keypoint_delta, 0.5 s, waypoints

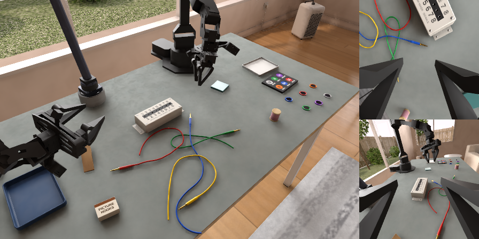R -209 417 472, 56 12 82, 82 6 -57, 66. L 78 490 743, -13 95 -30, -16 28 95, 49. Camera 1395, 1 67 74, 100 -2 0

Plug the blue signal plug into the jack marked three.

R500500500500500500500499500 L484532429532496559456524576
